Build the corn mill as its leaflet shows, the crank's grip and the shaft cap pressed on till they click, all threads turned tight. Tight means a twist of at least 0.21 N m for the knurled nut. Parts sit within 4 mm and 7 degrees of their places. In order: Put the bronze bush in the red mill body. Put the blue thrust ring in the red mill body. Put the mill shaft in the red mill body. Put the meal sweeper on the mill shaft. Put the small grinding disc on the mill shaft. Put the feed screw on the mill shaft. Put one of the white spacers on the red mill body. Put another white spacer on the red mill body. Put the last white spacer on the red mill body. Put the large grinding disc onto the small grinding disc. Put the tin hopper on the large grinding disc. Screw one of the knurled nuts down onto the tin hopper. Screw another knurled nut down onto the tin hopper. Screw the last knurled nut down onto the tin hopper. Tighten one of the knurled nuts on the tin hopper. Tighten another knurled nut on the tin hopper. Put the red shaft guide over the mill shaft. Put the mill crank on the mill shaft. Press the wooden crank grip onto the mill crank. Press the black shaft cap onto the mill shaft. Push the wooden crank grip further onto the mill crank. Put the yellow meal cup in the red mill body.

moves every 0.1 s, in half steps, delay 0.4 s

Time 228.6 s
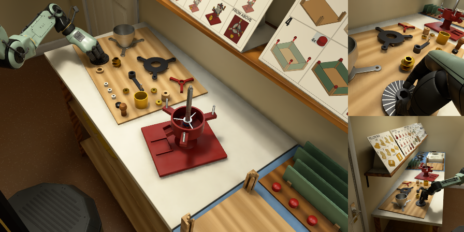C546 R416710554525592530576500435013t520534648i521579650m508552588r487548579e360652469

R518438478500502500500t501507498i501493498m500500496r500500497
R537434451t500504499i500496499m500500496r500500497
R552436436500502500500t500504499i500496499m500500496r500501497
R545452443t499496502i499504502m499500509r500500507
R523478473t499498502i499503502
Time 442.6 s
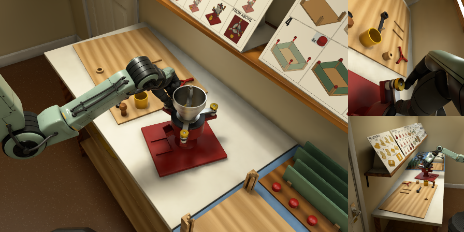C546 R503677444547588501498500600018t520529650i520579650m508552589r487549580e408649377

R467498478t504508498
R493500448t503508498
R522502467t501502500
R543500501t499499501
R553500501
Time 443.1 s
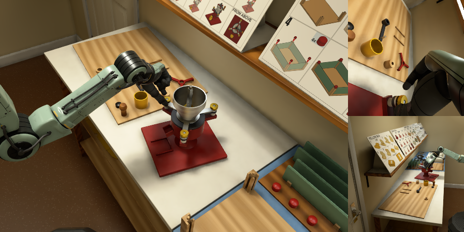C546 R492677446547588501498500600017t519530649i521580650m508552589r487549580e399650373

R557500490i499496500
R536502517i500493499
R507500552i500494499
R475498536i500499500
R458500505
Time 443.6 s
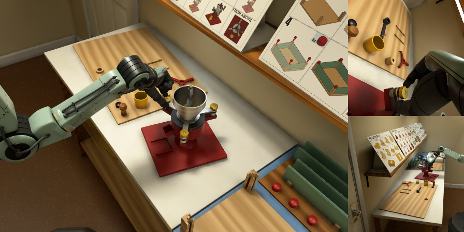C546 R500677441547588501497500600017t520533649i520585651m508552589r487549580e405649375

R449500501i500501500
R453500510502498500500t504504499
R489500496502486502500t506509499
R526500478500474500500t503509498
R530502479500470500500t501506499
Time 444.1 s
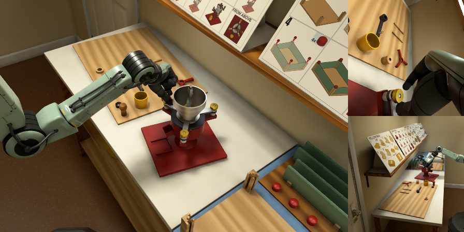C546 R497677446547588500498501600019t516528649i520579650m508552589r487549580e403650375

R516502490500470502500t499505499
R505498497500480500500
Rt498502500
hold
hold
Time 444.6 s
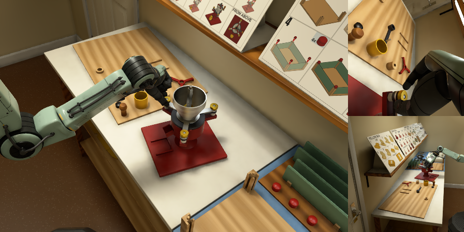C546 R497677444546588510479500598013t522534648i521579650m508552589r487549580e407649375

Rt499500500i500499500
Ri500496500
Rt500499500
Rt501500500i499500500
Rt501507498i501494498m500500499r500500499
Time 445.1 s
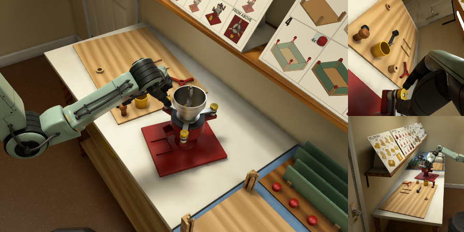C546 R497677444546588513474500596013t520534649i521579650m508552589r487549580e408649376

Rt501515496i502487496m500500496r500500496
R500500500500502500500t502519495i503483495
R500500500500512500500m500500496r500500496
R498500500500520500500m500500496r500500497
R497500503500524500500i502483495m500500496r500500497
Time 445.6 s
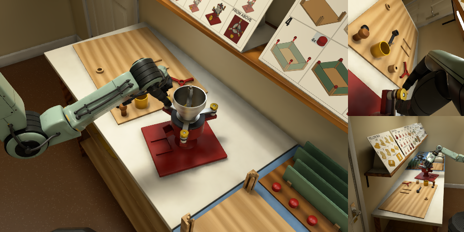C546 R497677444546588513474500596010t520535648i521577650m508552588r487549579e408649376

R498500502500526500500m500500496r500501497
R498500502500526500500
R500500502500526500500t504518495i502484495m500500496r500501497
R498500502500526500500
R498500502500526500500m500501497r500501497
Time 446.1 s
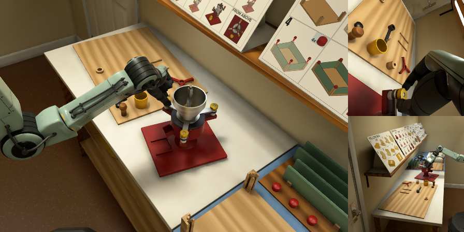C546 R497677444547588504491500600009t518536648i521576649m508553581r487549572e404650375

R500500502500524498500
R500500502500522498500
R500500500500516500500t506518495r500501499
R500500500500506500500
hold
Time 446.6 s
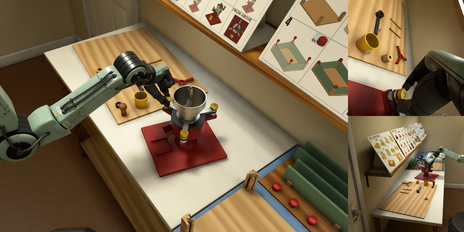C546 R497677444546589494513500599010t517536648i521576649m508553576r487550569e400650374

hold
hold
hold
R500500498
hold
Rt507519494i502485495
